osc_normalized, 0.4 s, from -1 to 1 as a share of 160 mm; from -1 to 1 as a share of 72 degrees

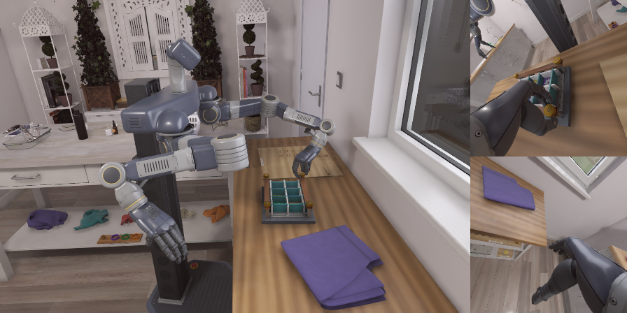R 140 -526 202, 0 0 -100, 96 -27 0, 96, tips 15 -12 123, 21 106 124, 4 106 125, -13 107 122, -28 104 102. L 511 164 91, -3 -2 -100, 80 59 -3, 30, tips 15 -24 124, 24 -70 125, 6 -69 125, -9 -40 59, -21 -40 52. Base. Camera 474 -1163 755, -18 90 -40, 98 17 -5

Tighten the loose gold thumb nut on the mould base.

[-0.002, 0.002, 0.001, 0.000, 0.000, 0.000, -1.00, 0.000, 0.000, 0.000, 0.000, 0.000, 0.000, 0.000, 0.000, 0.000, 0.000, 0.000, 0.000, 0.000, 0.000, 0.000, 0.001, -0.003, 0.003, -0.002, 0.001, 0.686, 0.34, 0.000, 0.000, 0.000, 0.000, 0.000, 0.000, 0.006, -0.004, 0.001, -0.001, 0.001, 0.024, -0.003, 0.002, 0.026, 0.000, 0.000, 0.000]
